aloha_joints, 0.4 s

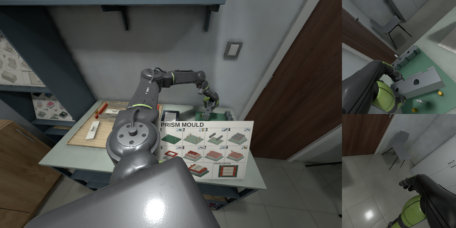R joints 129 92 -83 125 -85 97 -147, 332 -377 1211, 0 0 -100, 100 1 0, 96, tips 15 -12 123, 21 106 124, 4 106 125, -13 107 122, -28 104 102. L joints 86 71 -99 64 123 -51 -55, 527 506 944, 2 3 -100, -82 57 0, 25, tips 10 -26 124, 25 -64 125, 11 -67 126, -10 -43 56, -22 -42 51. Torso joints 456. Base. Head 66 43. Camera 58 79 1430, 30 66 -69, 91 -41 0
[1.499, 1.242, -1.727, 1.122, 2.151, -0.895, -0.967, 0.26, 0.010, -0.026, 0.124, 0.025, -0.064, 0.125, 0.011, -0.067, 0.126, -0.010, -0.043, 0.056, -0.022, -0.042, 0.051, 2.251, 1.611, -1.445, 2.181, -1.478, 1.695, -2.571, 1.00, 0.015, -0.012, 0.123, 0.021, 0.106, 0.124, 0.004, 0.106, 0.125, -0.013, 0.107, 0.122, -0.028, 0.104, 0.102, 0.456, 0.000, 0.000, 0.000, 1.150, 0.752]

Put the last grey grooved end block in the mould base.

[1.519, 1.335, -1.744, 1.269, 2.069, -0.798, -0.790, 0.10, 0.019, -0.069, 0.103, 0.020, -0.043, 0.116, 0.006, -0.044, 0.115, -0.011, -0.043, 0.056, -0.021, -0.041, 0.052, 2.252, 1.616, -1.444, 2.183, -1.477, 1.695, -2.573, 1.00, 0.015, -0.012, 0.123, 0.021, 0.106, 0.124, 0.004, 0.106, 0.125, -0.013, 0.107, 0.122, -0.028, 0.104, 0.102, 0.456, 0.000, 0.000, 0.000, 1.150, 0.752]
